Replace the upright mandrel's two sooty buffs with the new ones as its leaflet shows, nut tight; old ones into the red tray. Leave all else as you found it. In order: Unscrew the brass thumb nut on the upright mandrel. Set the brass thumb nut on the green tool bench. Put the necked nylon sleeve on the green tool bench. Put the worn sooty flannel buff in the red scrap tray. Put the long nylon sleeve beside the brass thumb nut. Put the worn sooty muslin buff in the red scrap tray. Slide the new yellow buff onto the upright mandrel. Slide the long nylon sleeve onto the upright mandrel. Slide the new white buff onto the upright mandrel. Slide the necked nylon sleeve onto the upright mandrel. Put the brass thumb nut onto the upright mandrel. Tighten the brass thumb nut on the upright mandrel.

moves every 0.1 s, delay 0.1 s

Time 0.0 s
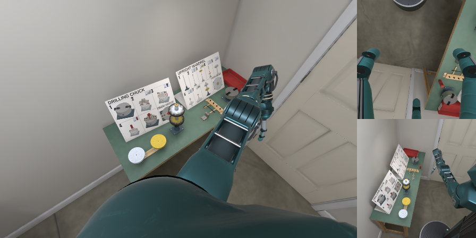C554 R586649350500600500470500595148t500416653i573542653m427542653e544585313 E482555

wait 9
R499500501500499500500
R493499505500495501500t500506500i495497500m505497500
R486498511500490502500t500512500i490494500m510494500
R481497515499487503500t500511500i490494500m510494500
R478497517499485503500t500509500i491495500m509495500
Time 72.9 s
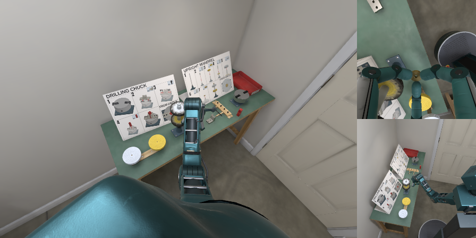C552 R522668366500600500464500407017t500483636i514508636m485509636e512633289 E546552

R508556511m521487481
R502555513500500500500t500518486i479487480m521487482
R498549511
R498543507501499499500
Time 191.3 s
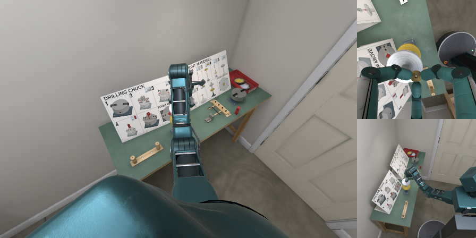C552 R502635381500600500477500403018t500482636i515508635m486508636e502613310 E546552

R487498509
R496499503
hold
hold
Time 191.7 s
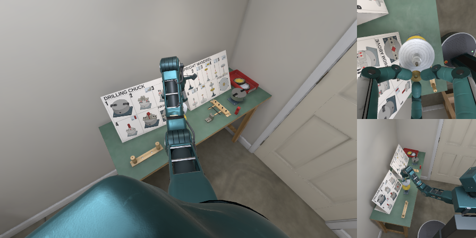C552 R497633384500600499480499402018t500482636i515508635m486508636e501611311 E546552

R506504501
R511507502
R510508501
R505507501501500500500
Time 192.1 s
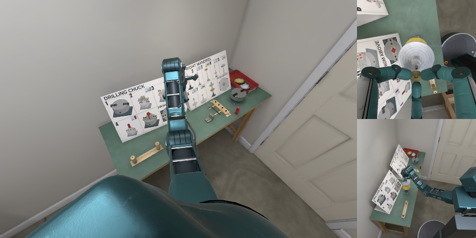C552 R500635384500600500480500402018t500482636i515508635m486508636e503612311 E546552

R501506500
R500505500
R500505500
R500505500
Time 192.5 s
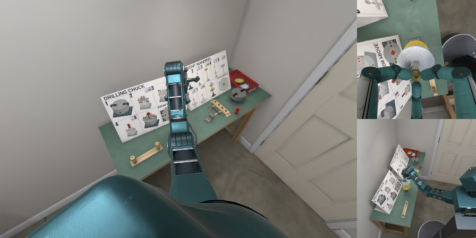C552 R501638385500600500480500402018t500482636i515508635m486508636e503613310 E546552

hold
hold
R500499500
R500495500
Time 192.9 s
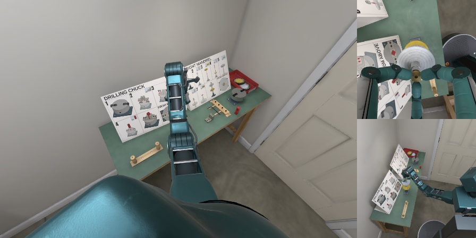C552 R501638385500600501480501402018t500482636i515508635m485508635e503613310 E546552

R499495500
hold
R499502499
R500504500
